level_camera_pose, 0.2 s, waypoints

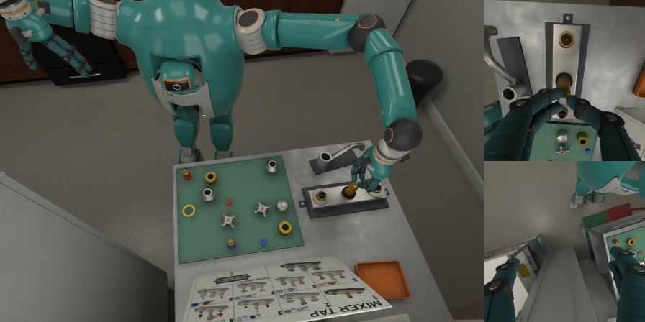R -484 489 572, 0 100 0, 99 0 -13, 126, tips 0 -75 146, 12 74 147, -12 74 147. L 339 730 357, -4 100 2, 14 3 -99, 2, tips 0 11 145, 12 -8 147, -12 -8 147. Base. Camera 877, -1 86 50, 100 1 0
R379622393500600500599500487126t500500500i500500500m500500500 L585683339496600502514503401002t500500500i500500500m500500500 B500500500

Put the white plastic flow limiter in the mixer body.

L585684339496600502514503401000t500496498i500503499m500503498
